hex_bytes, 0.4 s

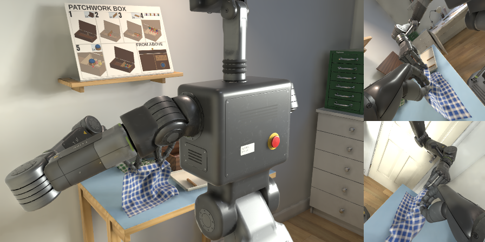R -81 445 1132, -21 96 -16, -77 -26 -58, 0, tips 16 45 121, 23 58 124, 6 55 123, -10 43 56, -22 42 51. L -176 445 1060, 20 97 16, -75 26 -60, 0, tips 16 -43 123, 24 -57 125, 6 -55 124, -10 -43 56, -22 -42 51. Base. Camera 604, 0 26 97, 100 2 0

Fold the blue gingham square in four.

6BA7B88FF800800800FF98008008008008008008008008008008008008008008006C0838903800800800FF0800800800800800800800800800800800800800800800800800800
